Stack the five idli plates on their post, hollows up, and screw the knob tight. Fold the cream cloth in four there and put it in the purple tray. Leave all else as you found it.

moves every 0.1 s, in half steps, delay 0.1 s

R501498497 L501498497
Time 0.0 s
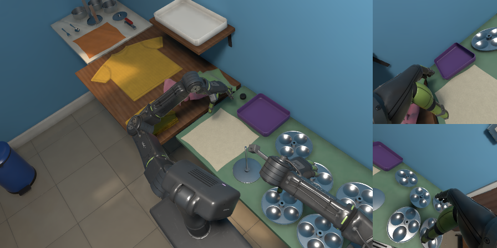C550 R546737378499600501580500560096t515488623i521606624m504606625r487607622l472604602e579698306 L492755484501600501420501440096t515512623i521394624m504394625r487393622l472396602e409745451

R501496497 L501494497
R501486497e498488501 L501484497e500486500
R499474498e499474503 L499472498e497472499
R499462498e499462503 L499460498e499464498
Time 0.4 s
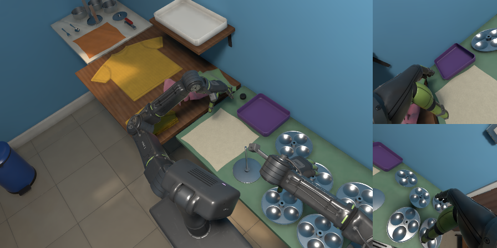C550 R546734378499600501580500560096t515488623i521606624m504606625r487607622l472604602e579695306 L492752483501600500420501440096t515512623i521394624m504394625r487393622l472396602e410742451

R501452497e498456501 L501452497e504462502
R501446497e497454499 L502446499e507460503
R501452497e498458501 L501452497e504462502
R500462496e501462502 L501460497e499462498
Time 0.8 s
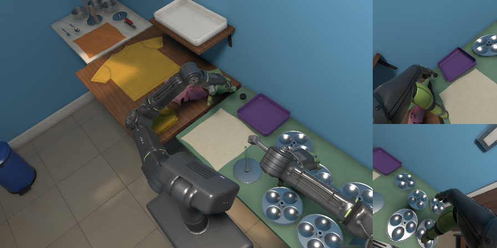C550 R546723378499600501580500560096t515488623i521606624m504606625r487607622l472604602e579686306 L492742484501600501420501440096t515512623i521394624m504394625r487393622l472396602e411734452

R500460496e501460502 L501458497e499458498
R501456497e498456501 L501454497e500456500
R501456497e498458501 L501454497e500458500
R499460498e499460503 L501458497e497460499
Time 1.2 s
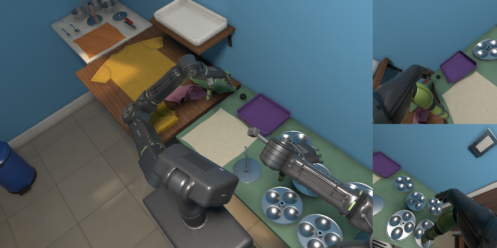C550 R546715378499600501580500560096t515488623i521606624m504606625r487607622l472604602e579677306 L492733484501600500420501440096t515512623i521394624m504394625r487393622l472396602e411724452

R498460497e499460503 L498460497e497460499
R500460496e501460502 L498460497e497460499
R500454496e500458500 L501454497e500458500
R501458497e498458501 L501454497e500458500
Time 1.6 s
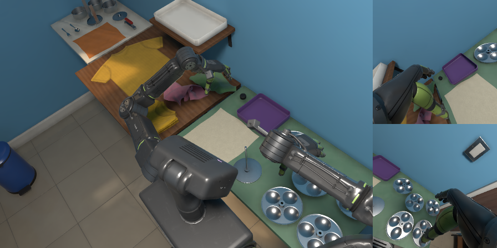C550 R546706378499600501580500560096t515488623i521606624m504606625r487607622l472604602e579668306 L492724484501600500420501440096t515512623i521394624m504394625r487393622l472396602e411715452

R501460497e499460503 L501458497e499460498
R498460497e499460503 L500460496e497458499
R498462497e499462503 L500462496e496460498
R500474496e502468503 L498472497e492462495
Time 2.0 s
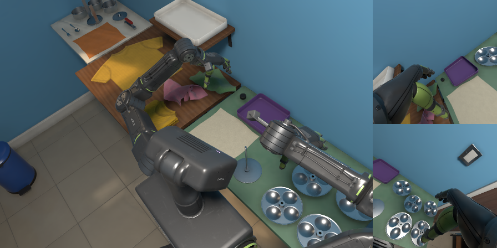C550 R546697378499600501580500560096t515488623i521606624m504606625r487607622l472604602e579659306 L492716483500600500420501440096t515512623i521394624m504394625r487393622l472396602e410707451

R501486497e502482503 L499484498e493476497
hold
hold
hold
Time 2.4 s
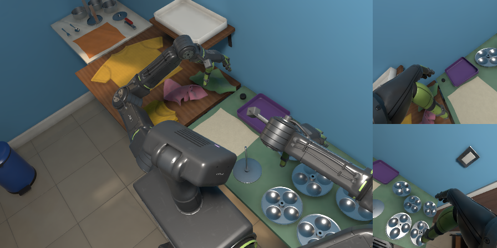C550 R547696378499600501580500560096t515488623i521606624m504606625r487607622l472604602e579657307 L492714484500600500420501440096t515512623i521394624m504394625r487393622l472396602e409703451

hold
L488496489
L478498481e466476484
L472496475e477504486
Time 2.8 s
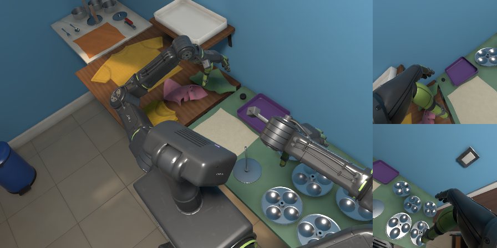C550 R547696379499600501580500560096t515488623i521606624m504606625r487607622l472604602e579657306 L490714482501600501420501440096t515512623i521394624m504394625r487393622l472396602e405701449

L466496469
L460496466
L463496471
L471498476
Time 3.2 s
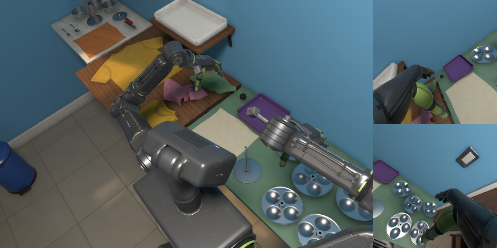C550 R546696378499600501580500560096t515488623i521606624m504606625r487607622l472604602e579657306 L483714476501600501420501440096t515512623i521394624m504394625r487393622l472396602e405713447

L480498484
hold
hold
hold
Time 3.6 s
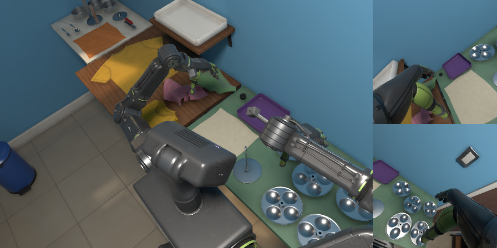C550 R546696378499600501580500560096t515488623i521606624m504606625r487607622l472604602e579657306 L480714474501600501420501440096t515512623i521394624m504394625r487393622l472396602e406716446

L501496497
hold
L501494494
L501492494
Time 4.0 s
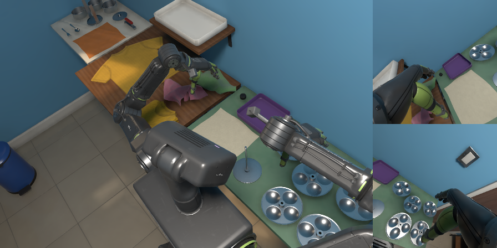C550 R546696378499600501580500560096t515488623i521606624m504606625r487607622l472604602e579657306 L480714474500600500420501440096t515512623i521394624m504394625r487393622l472396602e406716446

L501494494
hold
hold
hold
B500503501
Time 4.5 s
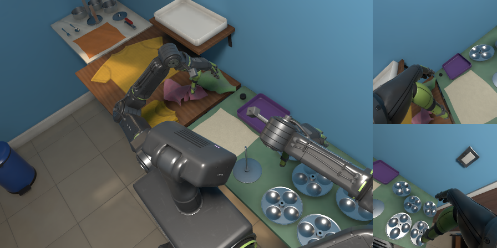C550 R546696378499600501580500560096t515488623i521606624m504606625r487607622l472604602e579657306 L480713474500600500420501440096t515512623i521394624m504394625r487393622l472396602e406715446

B500510504
B499521508
B498532511
B497541515
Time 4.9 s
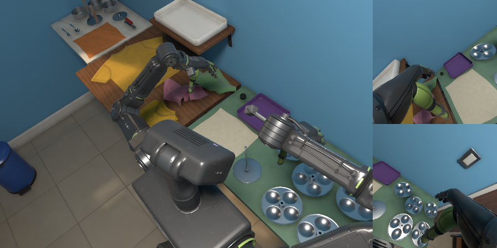C550 R543696383499600501579500561096t515488623i521606624m504606625r487607622l472604602e574657315 L475713478500600501421501439096t515512623i521394624m504394625r487393622l472396602e398715451

B497547517
B497551519
R500498496 B497552519
B497550519
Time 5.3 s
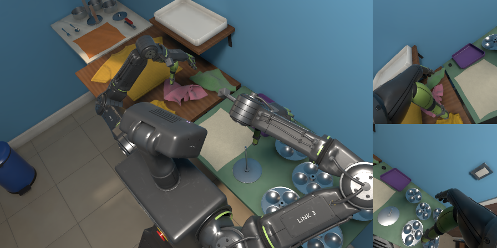C550 R525696404499600501576500565096t515488623i521606624m504606625r487607622l472604602e561657338 L452714495501600500424501435096t515512623i521394624m504394625r487393622l472396602e377715464

B497547517
B498541515
B498532512
B499522508
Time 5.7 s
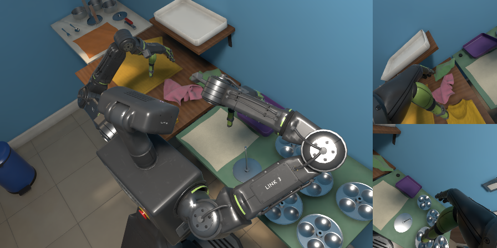C550 R508696422500600500573500569096t515488623i521606624m504606625r487607622l472604602e549657355 L431714509501600500428501431096t515512623i521394624m504394625r487393622l472396602e359715473

B499512504
hold
hold
hold
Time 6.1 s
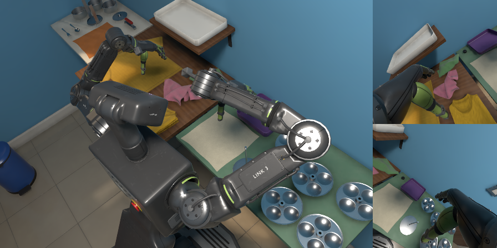C550 R505696425499600501572500570096t515488623i521606624m504606625r487607622l472604602e547657357 L427713511500600501428501430096t515512623i521394624m504394625r487393622l472396602e356714475

hold
hold
hold
hold
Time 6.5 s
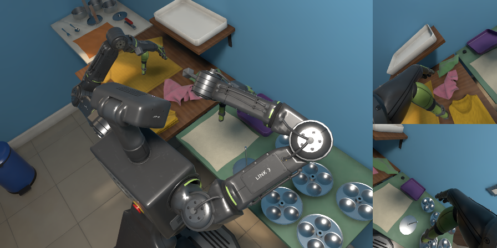C550 R504696426499600501572500570096t515488623i521606624m504606625r487607622l472604602e546657359 L427714512501600500428501430096t515512623i521394624m504394625r487393622l472396602e356715474

hold
hold
hold
Rm500498500
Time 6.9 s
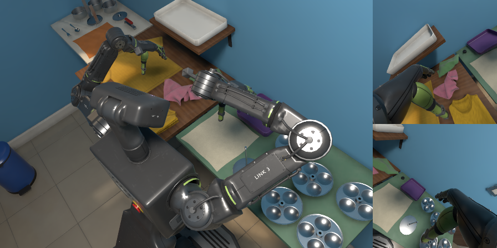C550 R505696425499600501572500570096t515488623i521606624m504606625r487607622l472604602e547657358 L427713511500600501428501430096t515512623i521394624m504394625r487393622l472396602e356715474

Ri498500500m500481499r500489501l500498501
Ri496500500m500456485r500458494l502476507
Ri495500500m502444462r502436467l506446496
Rm502458456r503448447l507438468
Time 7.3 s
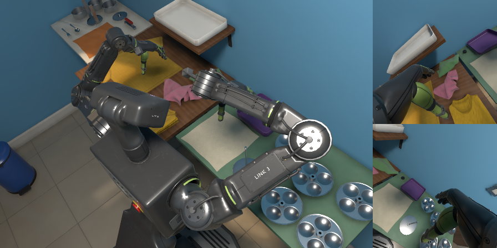C550 R505696425499600501572500570086t515488623i518605624m504573618r487578620l473590608e547657358 L427714512500600500428501430096t515512623i521394624m504394625r487393622l472396602e356715474

Ri498500500m502482468r502476456l504462454
Rl502488463
Rm500499494l500500484
Rt500501500i500499500m500500496r500501495l501500494
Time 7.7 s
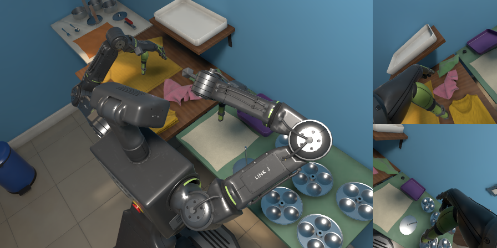C550 R505696425499600501572500570072t515488623i516605624m506544578r490539571l478539563e547657358 L427713512500600501428501430096t515512623i521394624m504394625r487393622l472396602e356715474

R507512489501498502500t500512501i500489501
R517532475503494505500t500514501i500488501
R528554461506490510500t500515501i500485501
R537570451509488514500t500513500i500486500
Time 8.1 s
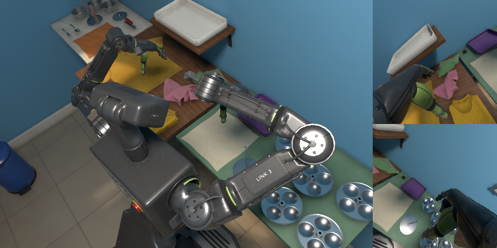C550 R507701422497600502570501572054t515500624i516594625m506544575r490540566l479539559e552664351 L427714512501600500428501430096t515512623i521394624m504394625r487393622l472396602e356715474

R541580446509488514500t500513500i500487500
R540582447509488514500t500513500i500488500
R538580448509486514500t500504500i500496500m500500499
R538580448509486514500t501515498i501485498m500500497r500500498l500501498
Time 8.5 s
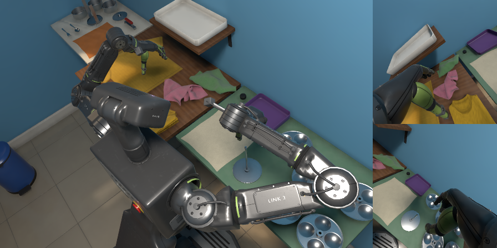C550 R516718412486599508562503578031t515515624i516578625m506544575r490540566l479539559e558683327 L427713511500600501428501430096t515512623i521394624m504394625r487393622l472396602e356715474

R538580448510486515500t500502500i500497500m500499500r501500500l500501500
R540580447510486515500t500502500i499499500m500500501r500500501l500500501
R540578447510488512500t500506499i500493499m500500501r500500499l500500501
R541578448510488512500t499500500i499501500r499500500
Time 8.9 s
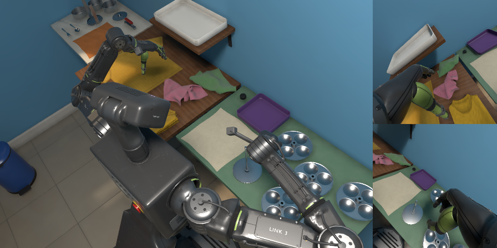C550 R524737401475596512553503585023t515520624i516573625m506543574r490540566l479539559e550695298 L427713511501600500428501430096t515512623i521394624m504394625r487393622l472396602e356715474

R542580450510488515500
R540580451510486515500r500500501
R540580451510486515500
R542580450510486512500t500499500
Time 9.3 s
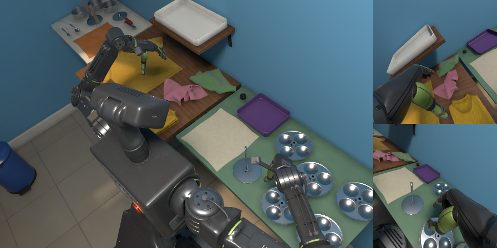C550 R533755390463592515544503590023t515520624i515573625m506544574r490540566l478539559e540696284 L427713511501600501428501430096t515512623i521394624m504394625r487393622l472396602e356715474

R540580454509488511500
R535580462508490509500
R523572473507492507500
R512560485
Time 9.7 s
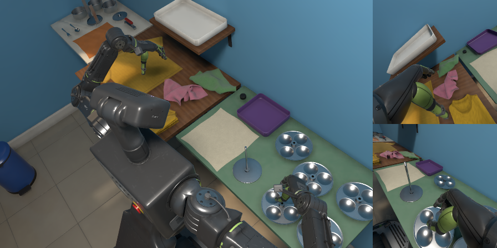C550 R541773380454587518537501593023t515520624i515573625m506544574r490540566l478539559e540698284 L427713511500600501428501430096t515512623i521394624m504394625r487393622l472396602e356715474

R504538495
R501514497
hold
hold
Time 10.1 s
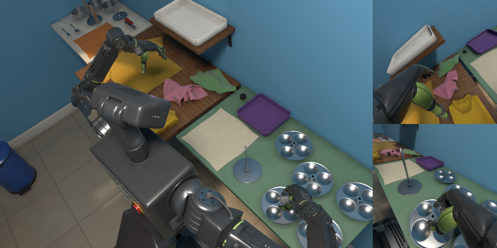C550 R542780379453587518536500593024t515520624i515573625m506544574r490540566l478539559e541699285 L427713511500600501428501430096t515512623i521394624m504394625r487393622l472396602e356715474

hold
hold
hold
R497496499
hold
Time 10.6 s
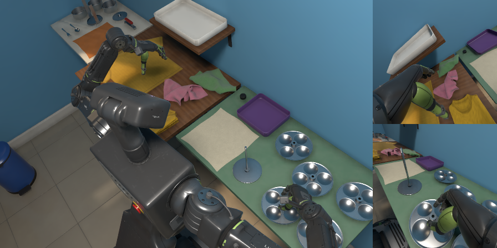C550 R542779379453587518536500593024t515520624i515573625m506544574r490540566l478539559e541699285 L427713511500600501428501430096t515512623i521394624m504394625r487393622l472396602e356715474

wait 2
R500500500
R503504501
R504508502
R503510501
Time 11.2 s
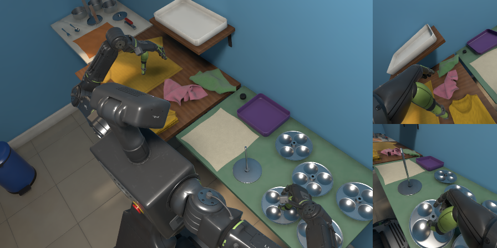C550 R542780379453587518536500593024t515520624i515573625m506544574r490540566l478539559e541699286 L427713511500600501428501430096t515512623i521394624m504394625r487393622l472396602e356715474

R502510499
R501510497
R499510498
R499510498
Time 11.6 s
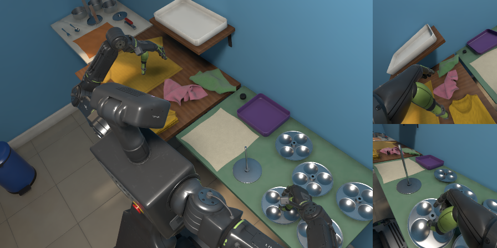C550 R542783379453587518536500593024t515520624i515573625m506544574r490540566l478539559e542700287 L427713511500600501428501430096t515512623i521394624m504394625r487393622l472396602e356715474

R500510500
R500510500
R500510500
R499510498
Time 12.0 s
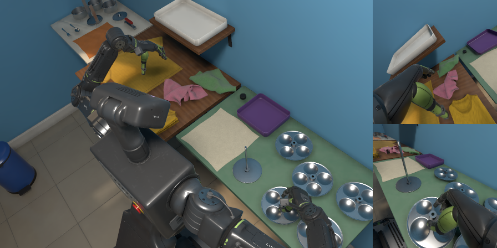C550 R542785380453587518536500593024t515520624i515573625m506544574r490540566l478539559e543701288 L427713511500600501428501430096t515512623i521394624m504394625r487393622l472396602e356715474

R499508498
R499506498
R500504500
R500504500
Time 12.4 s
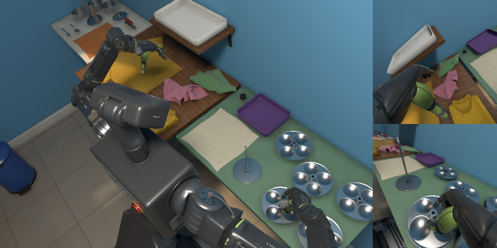C550 R542787379453587518536500593024t515520624i515573625m506544574r490540566l478539559e543702288 L427713511500600501428501430096t515512623i521394624m504394625r487393622l472396602e356715474

R499498498
R499498498
hold
hold
hold
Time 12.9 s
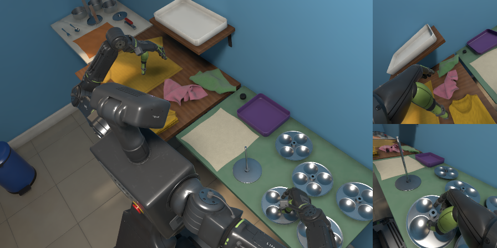C550 R542787379453587518536500593024t515520624i515573625m506544574r490540566l478539559e543702288 L427713511500600501428501430096t515512623i521394624m504394625r487393622l472396602e356715474

hold
R500496500t500506500i500495500
Rt500512500i500489500
R500496500i500489500
Rt500510500i501489500
Rt500500499i500499499
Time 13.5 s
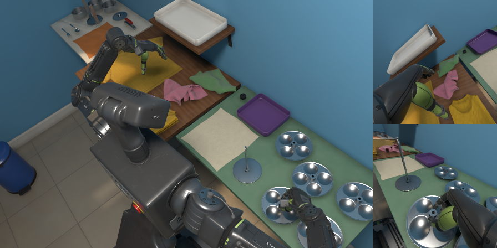C550 R542787380453587518536500593008t515530624i515563626m506544574r490540566l478539559e543702288 L427713511500600501428501430096t515512623i521394624m504394625r487393622l472396602e356715474

R499498498t501507498i501492498m500500498r500500498l500500499
Rt501514495i502486495m500500497r500500497l501500497
Rt502516495i502485495
Rt502517495i503485495m500500497r500500497
Rm500500497r500500497l501500498
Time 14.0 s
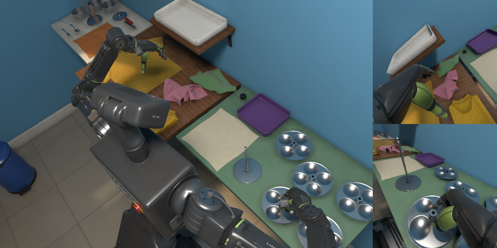C550 R542787380453587518536500593007t515531624i515562625m506544571r490540563l479539557e543702288 L427713511500600501428501430096t515512623i521394624m504394625r487393622l472396602e356715474

R500494500m500500497l500500498
R500480500m500500497r500500497l500500498
R498462501500498500500i501485495m500500497l500500498
R489442509m500500497r500501497l500501498
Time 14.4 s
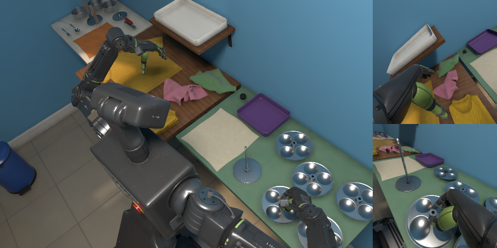C550 R542784380453587518536500593006t515531624i517562625m506544567r490540560l479540554e542700287 L427713511500600501428501430096t515512623i521394624m504394625r487393622l472396602e356715474

R483424522
R475416532t502515496m500500497r500501498l500501498
R471414540
R468412544
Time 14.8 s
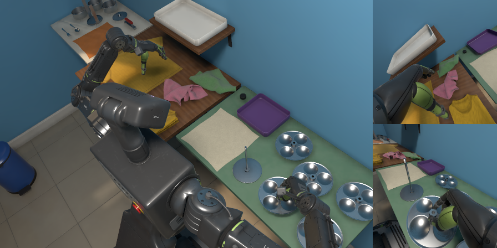C550 R538768385453587517535500594006t515531624i515562625m506544564r490541558l478541552e541697285 L427713511500600501428501430096t515512623i521394624m504394625r487393622l472396602e356715474

R468412546t502515495m500501499r499501499l500501499
R468414546
R464418548
R457434560r500502499
